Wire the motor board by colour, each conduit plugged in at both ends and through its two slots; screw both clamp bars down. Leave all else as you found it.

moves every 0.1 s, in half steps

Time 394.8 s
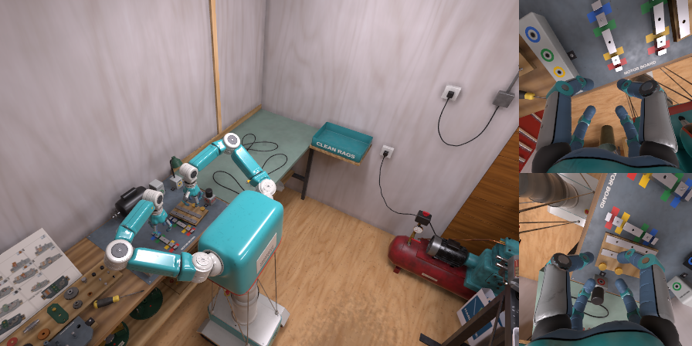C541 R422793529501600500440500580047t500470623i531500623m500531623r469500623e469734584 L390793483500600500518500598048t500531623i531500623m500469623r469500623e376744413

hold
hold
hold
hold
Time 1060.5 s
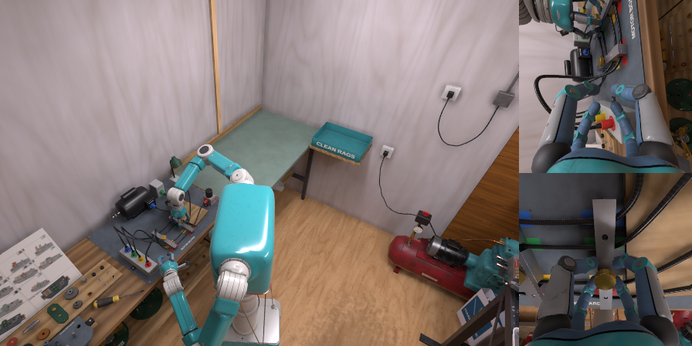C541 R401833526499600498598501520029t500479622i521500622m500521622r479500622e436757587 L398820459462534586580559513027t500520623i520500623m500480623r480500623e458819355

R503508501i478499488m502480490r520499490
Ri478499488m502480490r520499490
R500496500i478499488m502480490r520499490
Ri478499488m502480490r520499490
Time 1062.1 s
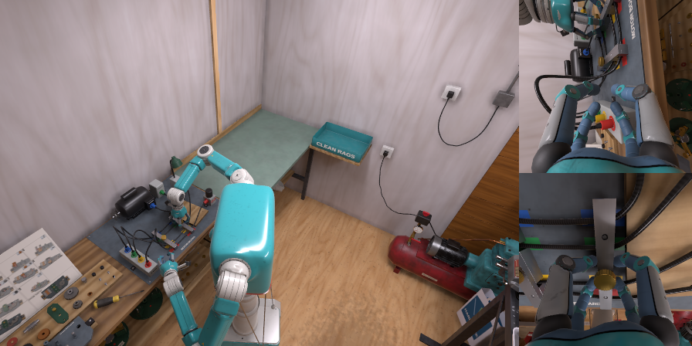C541 R401833526499600498598501521034t500476623i523500622m500524622r476500622e436757586 L398820459462534586580559513027t500520623i520500623m500480623r480500623e458819355

R499466498504478499500m500499500
R499472498504472499500t500501499i499500499r501500499
R501488497502470499500t500503501i497500501m500498501r503500501
R502498499500464500500i497500501m500498501
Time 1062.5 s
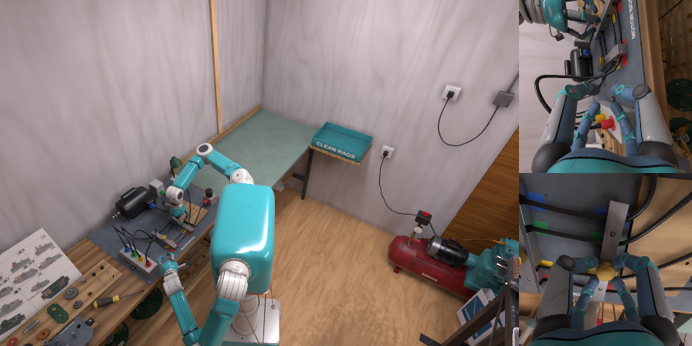C541 R400829526500600500592500539032t500477622i522500622m500523622r477500622e435754586 L398820459462533586580559513027t500520623i520500623m500480623r480500623e458819355

R500498500500460500500m500497501
R500496500500474500500t500504500i496500500m500496500r504500500
Rt500502499i497500499m500498499r503500499
Rt500507497i490500495m500490495r511500495
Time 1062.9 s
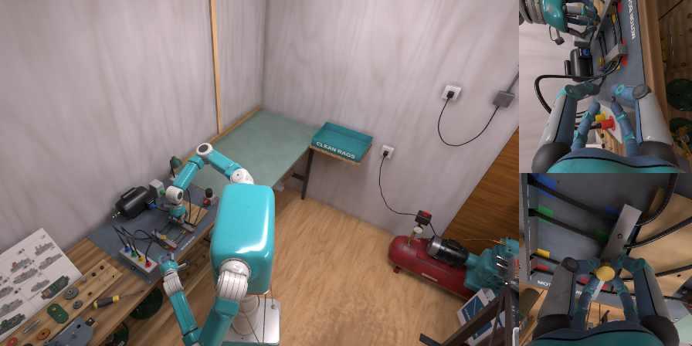C541 R400829526501600500583500556026t500481623i518500623m500521623r479500624e435754586 L398820459462533586580559513027t500520623i520500623m500480623r480500623e458819355

R501498502t500512494i482500491m500481491r520500490
Rt500515491i478500486m500476486r526500485
Rt500508496i486500493m500484492r518500491
Ri487500493
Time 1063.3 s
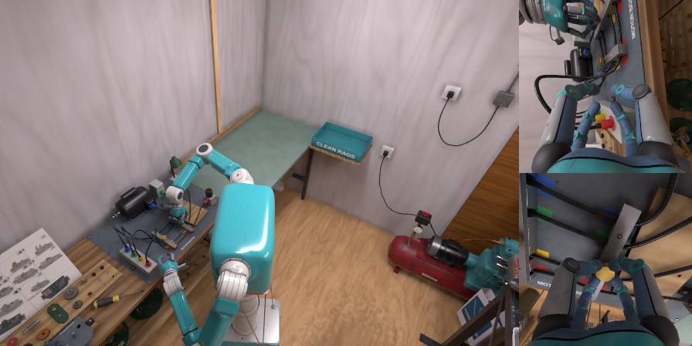C541 R400829526501600500583500556021t500485621i515500621m500519622r480500623e435754586 L398820459462533586580559513027t500520623i520500623m500480623r480500623e458819355

R504496499i486500493m500483491r519500490
R508496497501508502500i487500493m500484492r518500491
R508496497500546500500
R508496497499586498500t500509495i484500491m500482491r520500490
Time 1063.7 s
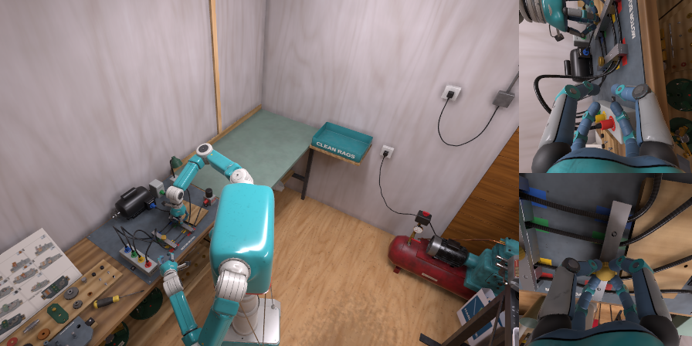C541 R401829526500600500591500543021t500484621i516500621m500519622r481500622e436755586 L397820459462534586580559512027t500520623i520500623m500480623r480500623e458819355

R507498495499604498500t500511494i482500489m500480489r522500488
R505498494500608500500t500513493i480500488m500477487r524500486
R505498494500610500500
R503498493497610499500t500512493e499504498
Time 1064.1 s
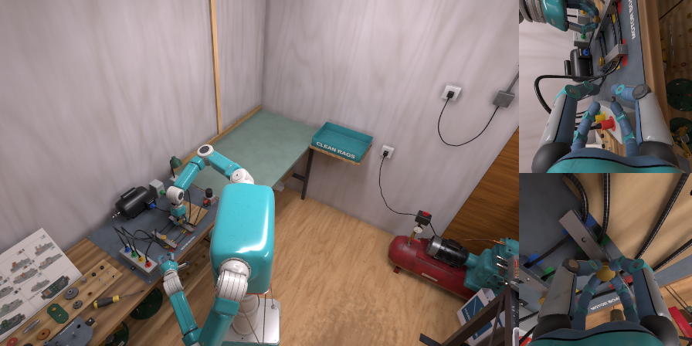C541 R401829526500600501589501455021t500484621i516500621m500519622r481500622e436757586 L398820459462534586580559512027t500520623i520500623m500480623r480500623e458819355

R502498492497608499500
R500498493499602498500
R497500492499564498500
R495502493498532501500
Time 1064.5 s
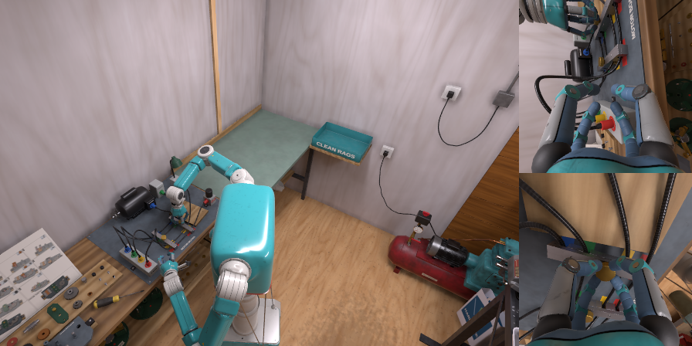C541 R401829526501600501549500413021t500485621i516500621m500519622r481500622e436758586 L398820459461533586579559512027t500520623i520500623m500480623r480500623e458820355

R495502493498550501500
R495502493498586501500
R493502493500606500500
R492500496500610500500
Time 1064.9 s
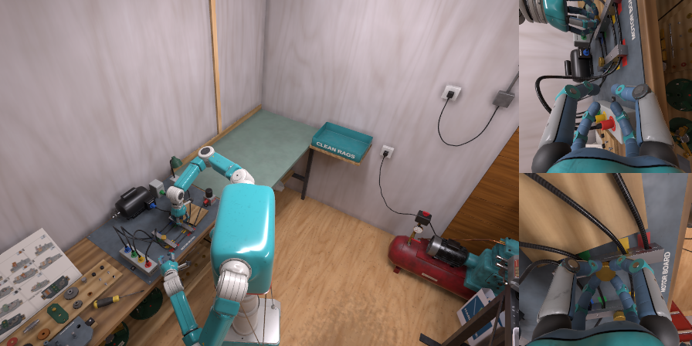C541 R402829526501600501487501401021t500484621i516500621m500519622r482500622e437760586 L398820459461533586579559512027t500520623i520500623m500480623r480500623e458820355

R492500496498610501500
R491502497498610501500
R490500500498610501500
R491500501501610502500
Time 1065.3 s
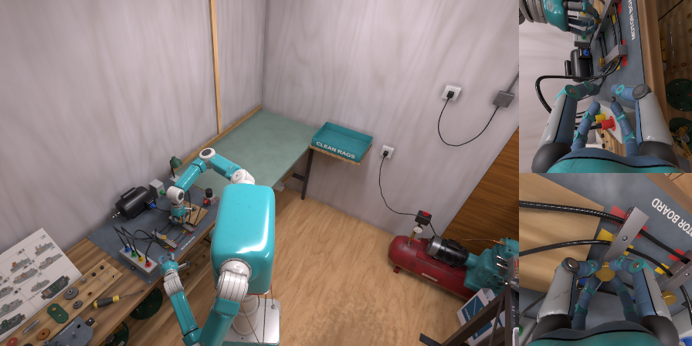C541 R402829526501600500418500442021t500484621i516500621m500519622r481500622e438763587 L398820459461533586579559513027t500520623i520500623m500480623r480500623e458820355

R489500502501610502500e502510499
R491500504500610500500e503508501
R492500506500612500500e504508502
R493500507501612502500
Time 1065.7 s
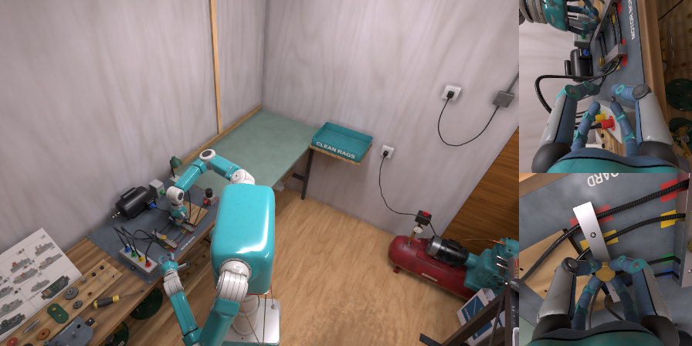C541 R401829525501600500402501521021t500484621i516500621m500519622r481500622e438765587 L398820459462533586580559513027t500520623i520500623m500480623r480500623e458820355

R496500508501610502500
R496500508500610500500
R498500508500612500500
R498500508502604499500
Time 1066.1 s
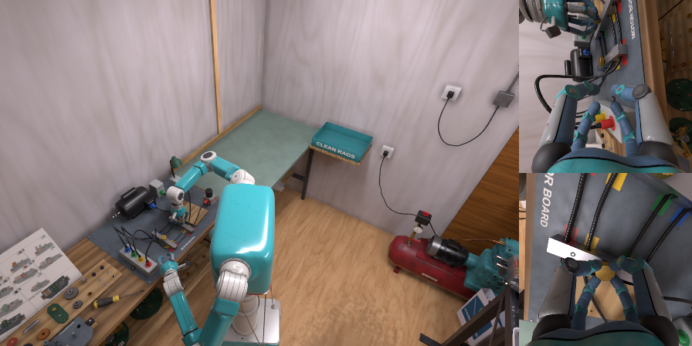C541 R401829525500600499448501586021t500484621i516500621m500519622r481500622e440769587 L398820459462533586580559513027t500520623i520500623m500480623r480500623e458820355

R501500509502564499500
R501500509500524500500
hold
hold
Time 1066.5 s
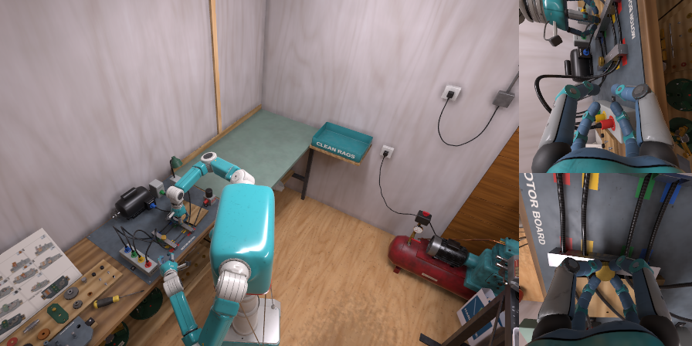C541 R401829525500600499465501594021t500484621i516500621m500519622r481500622e440770587 L398820459462533586580559513027t500520623i520500623m500480623r480500623e458820355

R503502505503500501500t500506497i489500495m500488495r512500495
R505500504503498501500t500501500i499500500m500499500r501500500
R505496504502486499500t500498500i501500500m500501500r499500500
R503492505502468499500t500497500i503500500m500502500r498500500
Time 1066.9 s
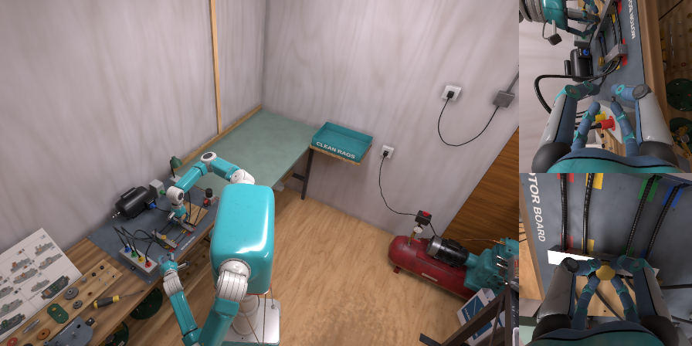C541 R401829526500600500458500591025t500482622i518500622m500520622r480500623e440770587 L398820459462533586580559513027t500520623i520500623m500480623r480500623e458820355

R502492503500438500500t500496499i503500499m500503499r497500499
R503494501500410500500r497500500
R502498499500400500500m500502500e496482501
R500498500500398500500t500499500i502500500
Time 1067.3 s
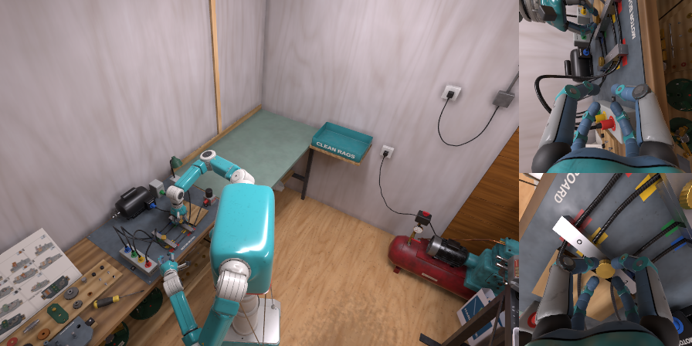C541 R401828526500600500416500554030t500479621i520500621m500522622r477500622e439767587 L398820459462533586580559513027t500520623i520500623m500480623r480500623e458819355

R500498500500398500500t500498501i504500501m500502501r498500500
R502498499500398500500t500497502i504500502m500502501
R502496499501398502500t500497502i504500502m500502501r498500501
R502496499501396502500t500497502m500502501
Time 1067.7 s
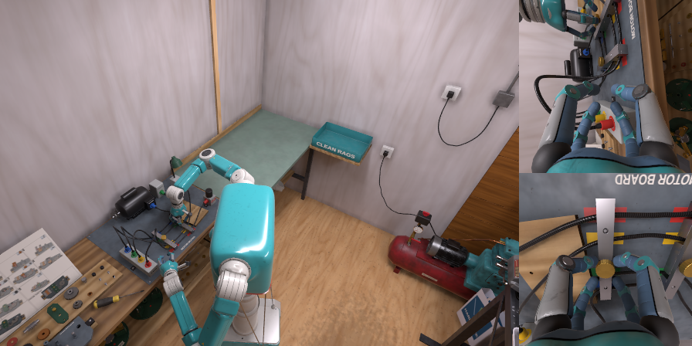C541 R401828526500600500405500470035t500476623i524500623m500524623r475500623e438764587 L398820459462534586580559512027t500520623i520500623m500480623r480500623e458819354

R502498499500398500500t500498501
R500498500500398500500i501500500e496484501
R501498502500398500500i501500500
R502496499500398500500
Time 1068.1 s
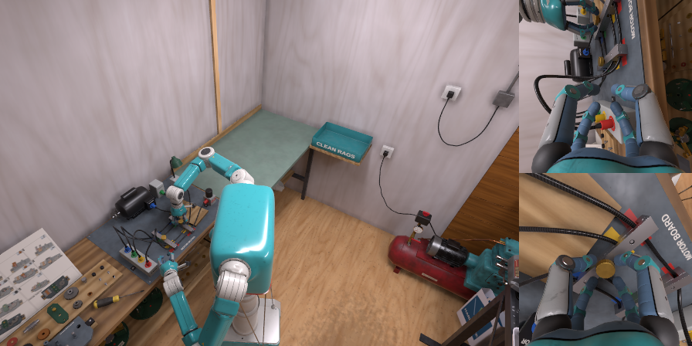C541 R401828526500600500453500412037t500474623i525500623m500525623r475500623e437761587 L398820459462534586580559513027t500520623i520500623m500480623r480500623e458820355

R502498499500398500500
R502498499500396500500
R503498501501398502500
R503496501499398503500
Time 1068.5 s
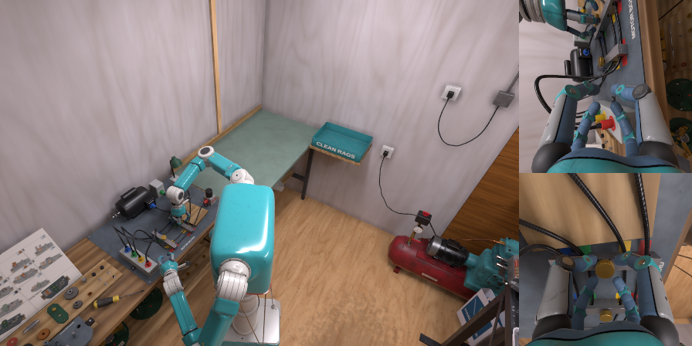C541 R401829526500600500529500404037t500474623i526500623m500525623r475500623e437760587 L398820459462533586580559513027t500520623i520500623m500480623r480500623e458820355

R502496499498398501500e497484499
R500498500500398500500
R500498500501398502500
R503498501501398502500
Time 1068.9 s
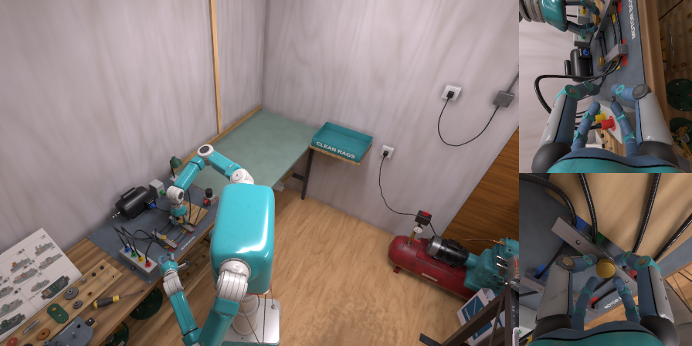C541 R401828526500600500588500452037t500474623i526500623m500525623r475500623e436757586 L398820459462533586580559513027t500520623i520500623m500480623r480500623e458819355

R503496501500398500500
R503496501500396500500
R501498502500398500500
R500500500501402502500t500505500i496500500m500496500r505500500
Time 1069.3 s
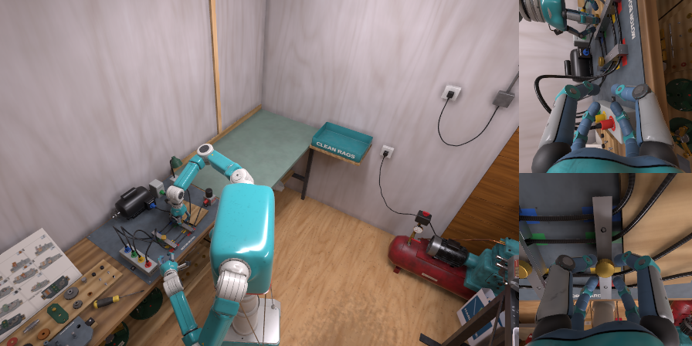C541 R401828526500600500596500527037t500474623i526500623m500525623r475500623e436756586 L398820459462533586580559513027t500520623i520500623m500480623r480500623e458820355

R500504500501426502500i495500500m500495500r506500500
R502506499500452500500t500506500i495500500m500495500
R503504501500476500500t500505500i495500500m500495500r505500500e499498498
Rt500503498i496500498m500496498r505500498
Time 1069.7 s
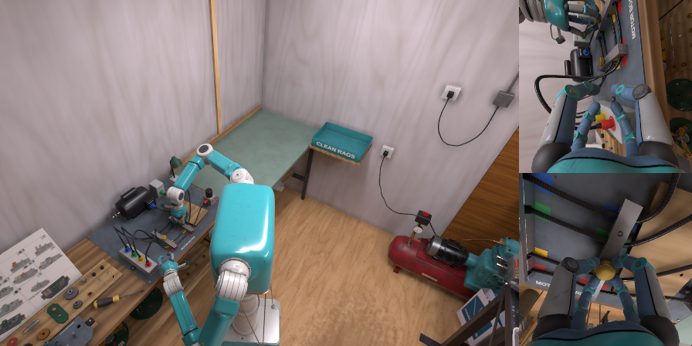C541 R401830526500600500583500556026t500480624i520500623m500520623r480500624e436755586 L398820459462533586580559513027t500520623i520500623m500480623r480500623e458819355

Rt500509496i488500495m500488495r513500494
Rt500513493i482500491m500482491r519500490
Rt500515493i480500490m500481490r520500489
Rt500517491i478500487m500479488r523500487
R502496499500524500500i478500487m500479488
